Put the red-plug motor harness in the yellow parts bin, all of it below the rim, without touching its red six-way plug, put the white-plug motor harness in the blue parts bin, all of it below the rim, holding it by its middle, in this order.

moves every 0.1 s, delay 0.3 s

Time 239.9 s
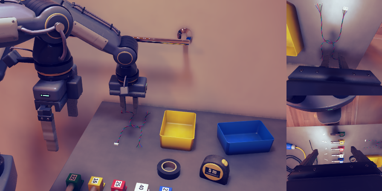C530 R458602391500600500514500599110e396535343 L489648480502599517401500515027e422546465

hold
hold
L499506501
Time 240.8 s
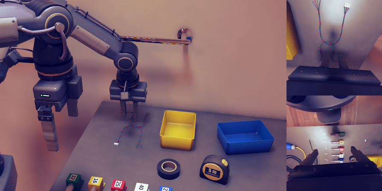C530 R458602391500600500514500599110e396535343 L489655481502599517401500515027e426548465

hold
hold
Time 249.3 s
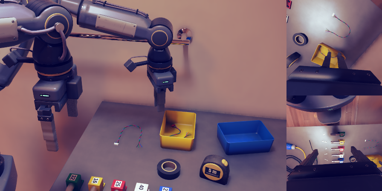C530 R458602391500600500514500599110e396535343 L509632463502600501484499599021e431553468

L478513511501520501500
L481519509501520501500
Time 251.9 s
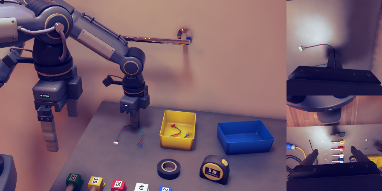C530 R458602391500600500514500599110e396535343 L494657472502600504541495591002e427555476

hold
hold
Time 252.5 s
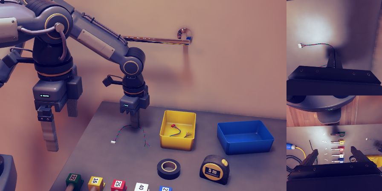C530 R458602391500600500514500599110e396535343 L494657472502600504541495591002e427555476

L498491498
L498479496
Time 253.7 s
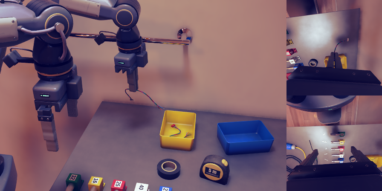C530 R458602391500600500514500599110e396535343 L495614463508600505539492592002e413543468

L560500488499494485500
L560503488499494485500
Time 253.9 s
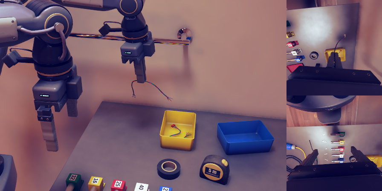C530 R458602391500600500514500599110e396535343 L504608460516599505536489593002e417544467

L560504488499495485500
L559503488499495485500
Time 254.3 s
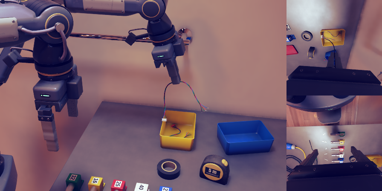C530 R458602391500600500514500599110e396535343 L529608455535594506526485595002e432552465

L547503490499497487500
L541502492499497489500
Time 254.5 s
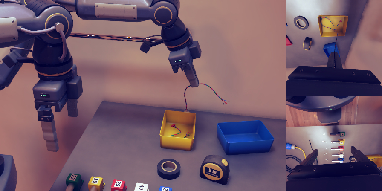C530 R458602391500600500514500599110e396535343 L539609453541591506521484596002e435554463

L532501494499497491500
L524501495499498493500
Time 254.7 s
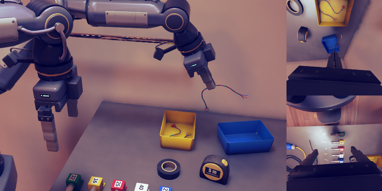C530 R458602391500600500514500599110e396535343 L552609451551586506517483597002e444560459

L516501496500499495500
L509500497500499497500
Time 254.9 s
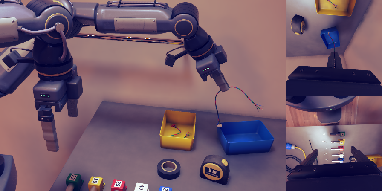C530 R458602391500600500514500599110e396535343 L559610449556582507513483598002e448564457

hold
L500499499
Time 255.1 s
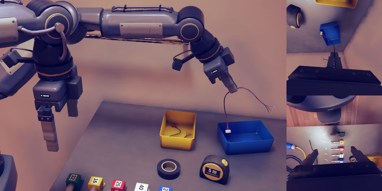C530 R458602391500600500514500599110e396535343 L563610449559580507512483598002e451566455

hold
hold
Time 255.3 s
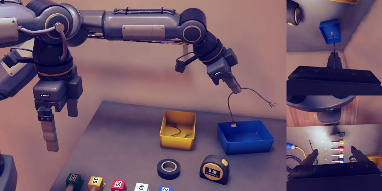C530 R458602391500600500514500599110e396535343 L565610448560580507511483598002e451566455

hold
hold
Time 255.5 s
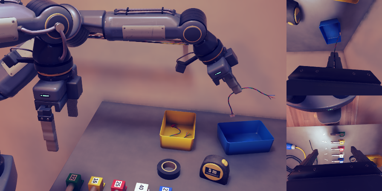C530 R458602391500600500514500599110e396535343 L565610448560580507511483598002e451566455

hold
hold
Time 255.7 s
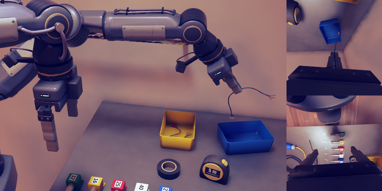C530 R458602391500600500514500599110e396535343 L565610448560580507511483598002e451567455

hold
hold
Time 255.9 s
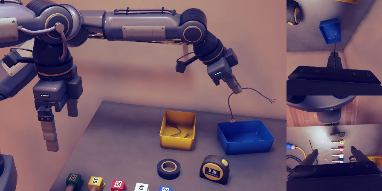C530 R458602391500600500514500599110e396535343 L565610448560580507511483598002e451567455

hold
hold
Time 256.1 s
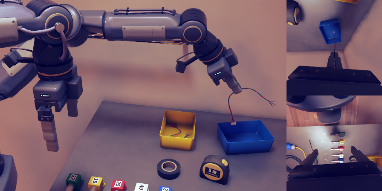C530 R458602391500600500514500599110e396535343 L565610448560580507511483598002e451567455

hold
hold
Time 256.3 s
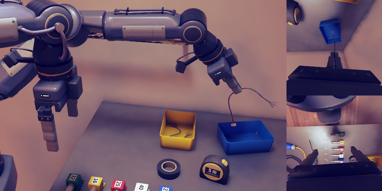C530 R458602391500600500514500599110e396535343 L565610448560580507511483598002e451567455

hold
hold
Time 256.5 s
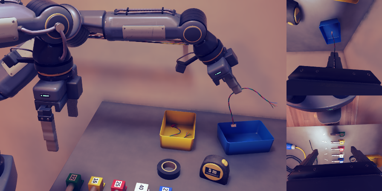C530 R458602391500600500514500599110e396535343 L565610448560580507511483598002e451567455

L497507503501499499500
L494517508502498498500
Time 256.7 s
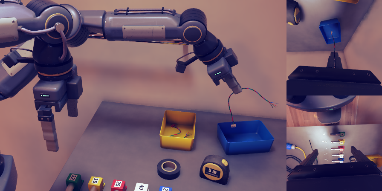C530 R458602391500600500514500599110e396535343 L565610448560580507511483598002e451567455

L492524511503498498500e493497511
L491527510503498498500
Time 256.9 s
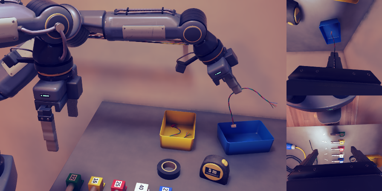C530 R458602391500600500514500599110e396535343 L564611449560579508510482598002e451566455

L494529509503500500500
L496529506503502503500
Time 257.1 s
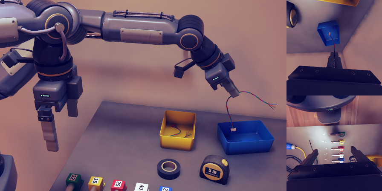C530 R458602391500600500514500599110e396535343 L563616451562578510509480598002e449565457

L498529503504505506500
L497530499504507507500
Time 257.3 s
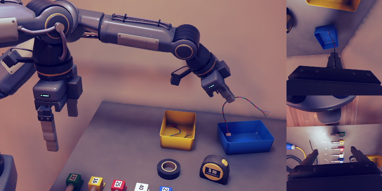C530 R458602391500600500514500599110e396535343 L562623453562578512508478597002e449565459

L499528495505509507500
L500528493506510508500
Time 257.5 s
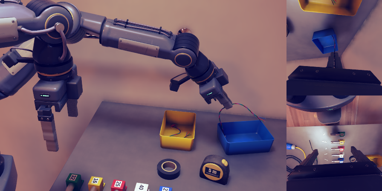C530 R458602391500600500514500599110e396535343 L562629454559580513512476596002e451568459

L504527489507511508500
L509524487507512507500
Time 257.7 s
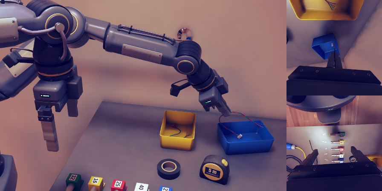C530 R458602391500600500514500599110e396535343 L562636454556582512520473594002e453571459

L512522485507513506500
L512520485506513505500
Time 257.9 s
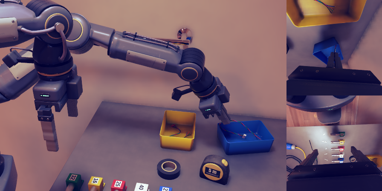C530 R458602391500600500514500599110e396535343 L562642452551585512529470591002e456575457

L510516487505511504500
L507511491504507503500
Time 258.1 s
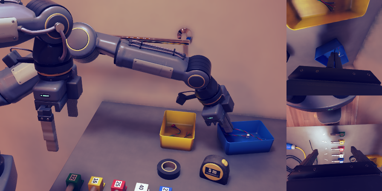C530 R458602391500600500514500599110e396535343 L565647449548587511539468586002e460582454

L503505495502504502500
hold
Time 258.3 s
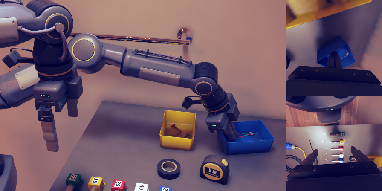C530 R458602391500600500514500599110e396535343 L567650447546588510545466582002e462585453

hold
hold
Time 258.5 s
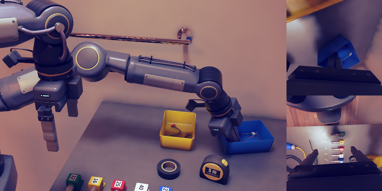C530 R458602391500600500514500599110e396535343 L569652445545589511550465580002e465589450

hold
L498499499500500500511
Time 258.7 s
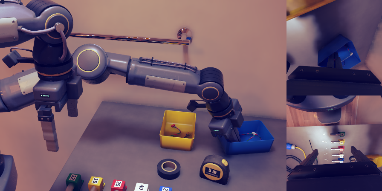C530 R458602391500600500514500599110e396535343 L569652445545589510551466579002e465591449

hold
hold
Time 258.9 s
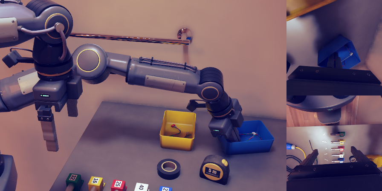C530 R458602391500600500514500599110e396535343 L569652445545589510551466579002e465591449

hold
hold
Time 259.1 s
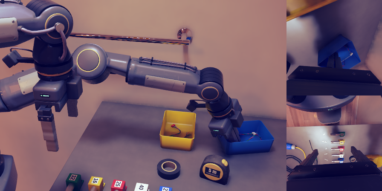C530 R458602391500600500514500599110e396535343 L569653445544589510551466579002e465590449

hold
hold
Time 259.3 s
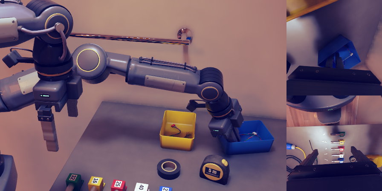C530 R458602391500600500514500599110e396535343 L569653445544589510551466579013e465590449

hold
L493487498
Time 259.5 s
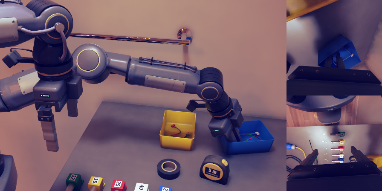C530 R458602391500600500514500599110e396535343 L569653445544589510551466579013e465590449

L486474496500500500503
L480461495
L476456494500500500519
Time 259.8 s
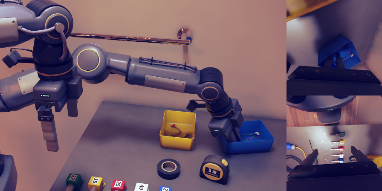C530 R458602391500600500514500599110e396535343 L569653445544589510551466579013e465590449

L472454495e477463511
L470457496500500500533e476466511
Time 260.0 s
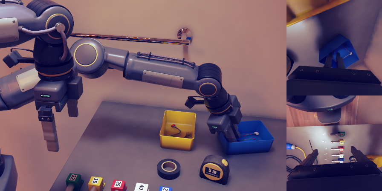C530 R458602391500600500514500599110e396535343 L565646444545589510551466579013e461581452

L470460497e475469509
L472466497500500500514e477474506
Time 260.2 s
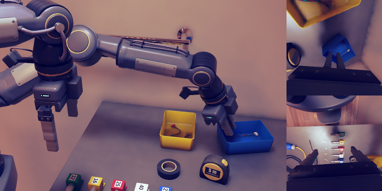C530 R458602391500600500514500599110e396535343 L560636443545589510550465579027e456573454

L479476498e484482504
L487485498e491490502
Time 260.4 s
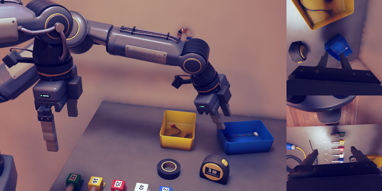C530 R458602391500600500514500599110e396535343 L556630443545589510550465579046e453569455

L494493499e498497500
L497497499e501501500
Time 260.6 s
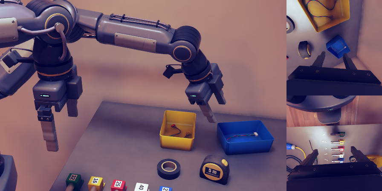C530 R458602391500600500514500599110e396535343 L549621442545588510550465579060e446561457

Le502501500
hold
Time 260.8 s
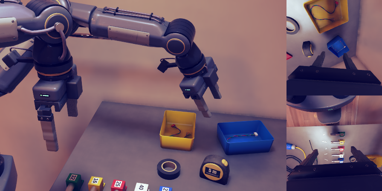C530 R458602391500600500514500599110e396535343 L547619442545589510550465579060e445560457

hold
hold
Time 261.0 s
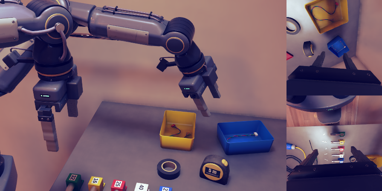C530 R458602391500600500514500599110e396536343 L547619442545589510550465579060e445560458

hold
L499499499
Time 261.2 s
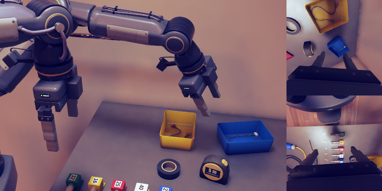C530 R458602391500600500514500599110e396535343 L547619442545589510550465579060e445560458

hold
hold
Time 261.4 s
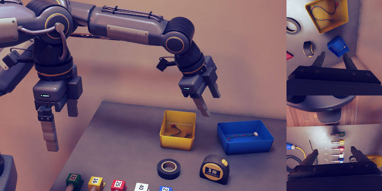C530 R458602391500600500514500599110e396535343 L547619442545589510550465579060e445560458

hold
hold
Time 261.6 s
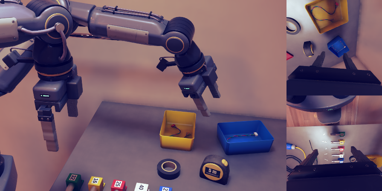C530 R458602391500600500514500599110e396535343 L547619442545589510550465579060e445560458

hold
hold
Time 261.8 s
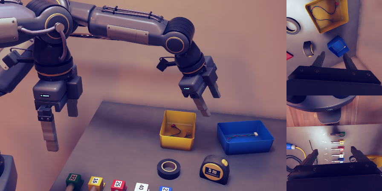C530 R458602391500600500514500599110e396535343 L547619442545589510550465579060e445560458

done
